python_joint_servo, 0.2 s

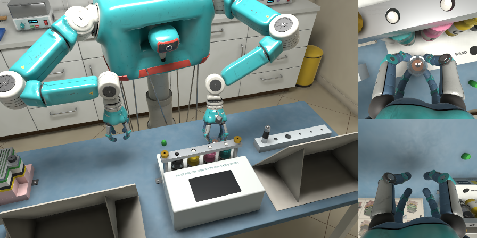R joints 41 62 -61 138 64 -91 43, 277 -247 130, 0 0 -100, 80 59 0, 38, tips 0 -26 123, 26 0 123, 0 26 123, -26 0 123. L joints 80 34 -105 113 -138 60 49, 412 77 89, 40 -15 -90, 35 -89 30, 35, tips 0 25 123, 25 0 123, 0 -24 122, -24 0 122. Torso joints 586. Base. Camera 1054 -320 838, -71 28 -65, 39 92 -2
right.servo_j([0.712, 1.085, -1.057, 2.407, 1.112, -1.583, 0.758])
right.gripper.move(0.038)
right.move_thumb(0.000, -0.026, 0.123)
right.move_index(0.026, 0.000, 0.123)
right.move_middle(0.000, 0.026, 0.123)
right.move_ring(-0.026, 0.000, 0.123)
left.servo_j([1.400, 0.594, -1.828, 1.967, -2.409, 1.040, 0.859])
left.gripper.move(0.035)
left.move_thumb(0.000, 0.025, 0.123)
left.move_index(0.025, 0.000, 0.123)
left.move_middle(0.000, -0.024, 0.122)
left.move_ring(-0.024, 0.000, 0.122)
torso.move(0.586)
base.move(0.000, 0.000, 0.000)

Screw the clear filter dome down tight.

right.servo_j([0.711, 1.087, -1.057, 2.407, 1.111, -1.582, 0.757])
right.gripper.move(0.039)
left.servo_j([1.481, 0.658, -1.943, 1.957, -2.396, 0.730, 0.506])
left.gripper.move(0.020)
left.move_thumb(0.000, 0.004, 0.113)
left.move_index(-0.006, 0.000, 0.105)
left.move_middle(0.000, 0.005, 0.106)
left.move_ring(0.005, 0.000, 0.106)
